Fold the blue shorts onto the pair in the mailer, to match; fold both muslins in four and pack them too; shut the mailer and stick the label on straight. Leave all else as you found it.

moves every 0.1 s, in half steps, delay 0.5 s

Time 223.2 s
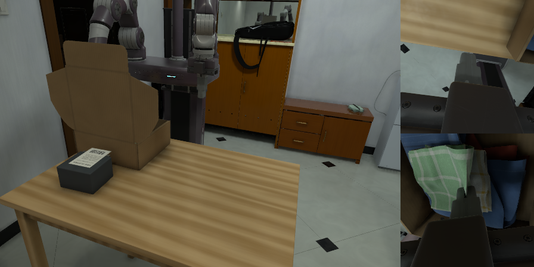C523 R421609498538591486415541532002e406499545 L503566482500600500406500535000e504461532

R491504505500500500513
R492504507504500507500
R495500504506498513515
R500498503507498518500
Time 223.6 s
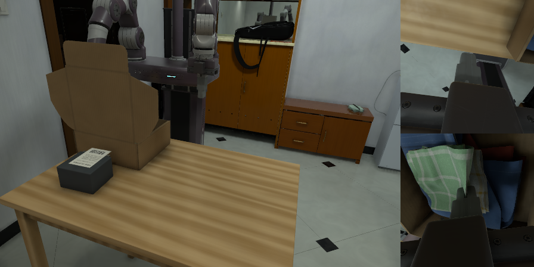C523 R421609498538591485414541532002e406499545 L503566482500600500406500535000e504461532

R497500503506500519500
R491498505506500519500
R484496509507500518500
R479496510507500518500
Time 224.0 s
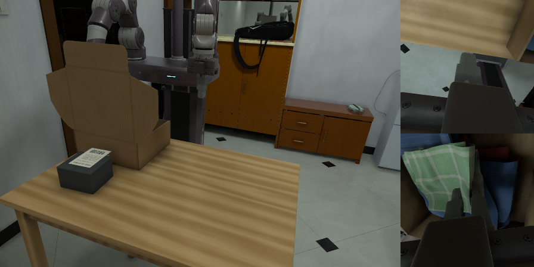C523 R420610498535593487413537532029e407498544 L503566482500600500406500535000e504461532

R479498510507500518500
R482498510507500518500
R482496507504500517500
hold
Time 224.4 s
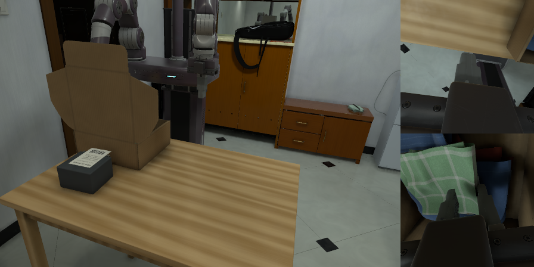C523 R418609499522597492409524534030e410495542 L503566482500600500406500535000e504461532

R497498503501500504500
hold
hold
R500478503501500504500
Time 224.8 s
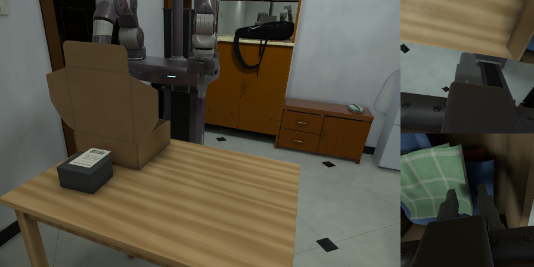C523 R414609500510599497407510535030e412494540 L503566482500600500406500535000e504461532

R500458506502500506500
R500450506504500507500
R504450507504500507500
R516450513502500506500
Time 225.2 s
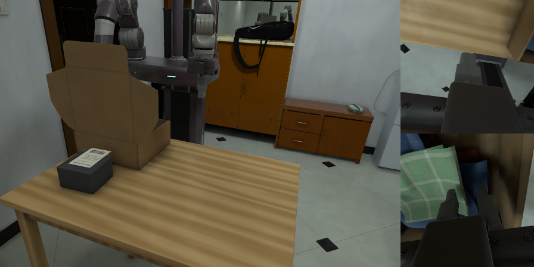C523 R413609501506600497407507535030e412493540 L503566482500600500406500535000e504461532

R527446516
R534444521
R535446523
R535446523
